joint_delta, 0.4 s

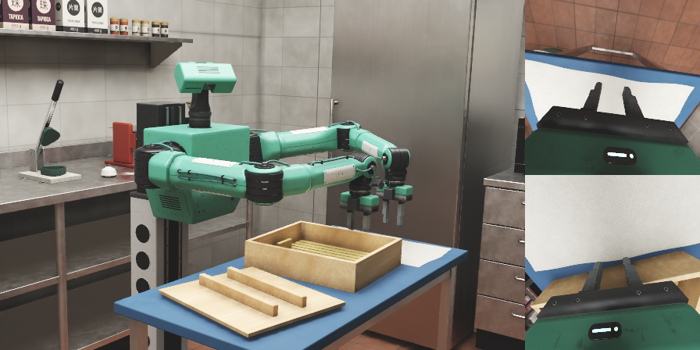R joints 89 2 -86 76 88 -94 -10, 595 104 63, 0 -1 -100, 100 -10 0, 40. L joints 102 53 -104 96 -84 85 -54, 616 330 63, 0 0 -100, 100 -10 0, 40. Torso joints 557. Base. Camera 1431 -1716 578, -54 82 -17, 83 55 2

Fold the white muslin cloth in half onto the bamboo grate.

R468500471498476538500500 L458495489503470456511500 B500500500
